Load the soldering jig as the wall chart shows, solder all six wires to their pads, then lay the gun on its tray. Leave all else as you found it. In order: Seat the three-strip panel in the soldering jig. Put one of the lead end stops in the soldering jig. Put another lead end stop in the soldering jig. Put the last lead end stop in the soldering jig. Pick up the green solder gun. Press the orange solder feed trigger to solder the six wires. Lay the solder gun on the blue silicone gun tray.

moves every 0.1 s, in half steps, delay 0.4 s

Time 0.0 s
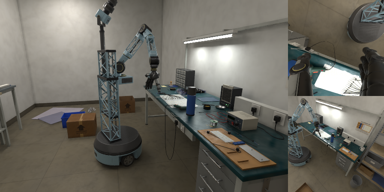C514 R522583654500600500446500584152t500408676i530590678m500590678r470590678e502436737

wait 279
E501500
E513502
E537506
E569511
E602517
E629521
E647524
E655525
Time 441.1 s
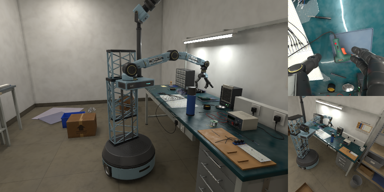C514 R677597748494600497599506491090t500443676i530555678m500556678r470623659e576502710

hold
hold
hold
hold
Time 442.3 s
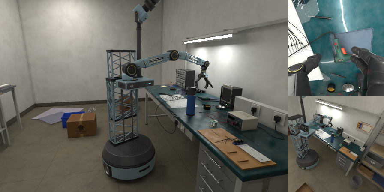C514 R677597748494600497599506491090t500443676i530555678m500556678r470623659e576502710

hold
hold
hold
hold
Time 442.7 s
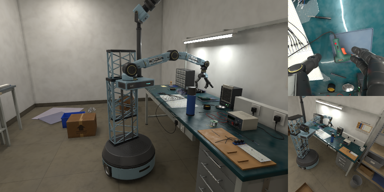C514 R677597748494600497599506491090t500443676i530555678m500556678r470623659e576502710

hold
hold
hold
hold
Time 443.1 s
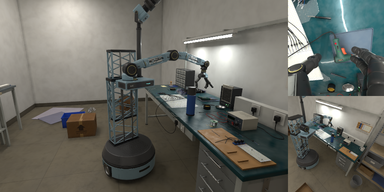C514 R677597748494600497599506491090t500443676i530555678m500556678r470623659e576502710

hold
hold
hold
hold
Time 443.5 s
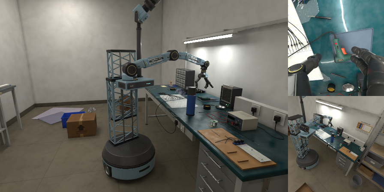C514 R677597748494600497599506491090t500443676i530555678m500556678r470623659e576502710

done
